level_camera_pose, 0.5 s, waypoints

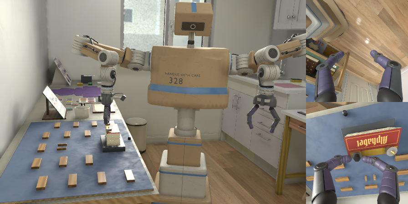R -203 413 1321, 0 100 0, 2 0 -100, 23, tips 0 -21 130, 0 20 131. L 475 367 1181, 0 100 0, 80 0 -60, 68, tips 0 43 146, 0 -42 147. Base. Camera 518, 1 22 97, 100 -3 0
R449603580500600500502500400023t500500500i500500500 L619592545500600500580500440068t500500500i500500500 B500500500

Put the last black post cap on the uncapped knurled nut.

R449596580500600500502500400023 Li500499500
